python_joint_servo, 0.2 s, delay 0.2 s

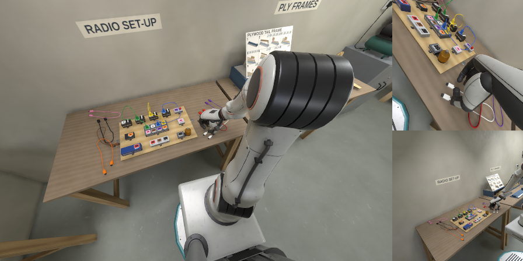R joints 24 6 137 -106 -39 81, 475 -53 27, -4 2 -100, 85 52 -3, 8, tips 24 46 155, 25 88 156, 9 61 105, -14 57 94, -30 55 85. Torso joints 508. Base. Camera 11 138 715, 57 -14 -81, -25 -97 0
arm.servo_j([0.425, 0.108, 2.391, -1.854, -0.684, 1.414])
arm.gripper.move(0.008)
arm.move_thumb(0.024, 0.046, 0.155)
arm.move_index(0.025, 0.088, 0.156)
arm.move_middle(0.009, 0.061, 0.105)
arm.move_ring(-0.014, 0.057, 0.094)
arm.move_little(-0.030, 0.055, 0.085)
torso.move(0.508)
base.move(0.000, 0.000, 0.000)

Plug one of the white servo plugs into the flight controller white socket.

arm.servo_j([0.404, 0.168, 2.424, -1.730, -0.621, 1.257])
arm.move_thumb(0.024, 0.046, 0.154)
arm.move_index(0.025, 0.088, 0.157)
arm.move_middle(0.009, 0.062, 0.105)
arm.move_ring(-0.014, 0.058, 0.093)
arm.move_little(-0.030, 0.055, 0.084)
